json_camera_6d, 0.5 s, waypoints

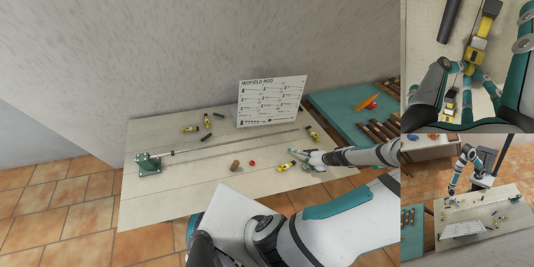R 607 164 757, 12 30 95, -38 90 -24, 16, tips 0 -15 146, 108 -35 133, 11 15 146, -9 12 146, -108 -35 133. Base. Camera 1564, 0 -55 -84
{"arm": {"position": [0.607, 0.164, 0.757], "rotation": [0.920, 0.329, -0.215, -0.376, 0.896, -0.236], "gripper": 0.016, "thumb": [0.000, -0.015, 0.146], "index": [0.108, -0.035, 0.133], "middle": [0.011, 0.015, 0.146], "ring": [-0.009, 0.012, 0.146], "little": [-0.108, -0.035, 0.133]}, "base": [0.000, 0.000, 0.000]}

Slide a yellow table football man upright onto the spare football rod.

{"arm": {"position": [0.617, 0.124, 0.731], "rotation": [0.766, 0.623, -0.160, -0.639, 0.765, -0.083], "gripper": 0.001, "thumb": [0.000, 0.004, 0.133], "index": [0.097, -0.032, 0.141], "middle": [0.000, -0.001, 0.135], "ring": [0.001, -0.001, 0.136], "little": [-0.097, -0.032, 0.141]}, "base": [0.000, 0.000, 0.000]}
